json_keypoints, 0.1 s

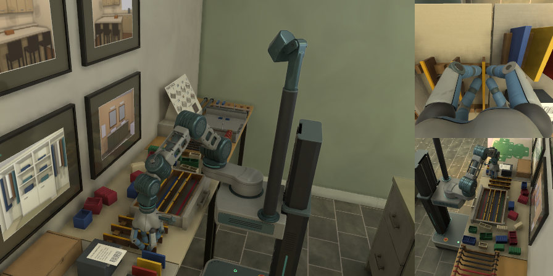R 361 394 825, 0 0 -100, 70 72 0, 22, tips 0 -20 157, 20 0 157, 0 20 157, -20 0 158. Base. Camera -83 1344 1749, 22 -88 -41, -96 -28 7
{"arm": {"points": [361.1, 394.1, 945.5, 346.7, 378.6, 825.5, 375.6, 408.6, 825.4], "thumb": [0.0, -20.5, 157.4], "index": [20.1, 0.0, 157.3], "middle": [0.0, 20.1, 157.3], "ring": [-20.4, 0.0, 157.5]}, "base": [0.0, 0.0, 0.000]}

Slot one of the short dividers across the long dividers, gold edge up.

{"arm": {"points": [361.0, 394.3, 943.5, 346.7, 378.9, 823.5, 375.5, 408.7, 823.4], "thumb": [0.0, -21.2, 156.8], "index": [21.0, 0.0, 157.0], "middle": [0.0, 20.2, 157.9], "ring": [-21.3, 0.0, 157.2]}}
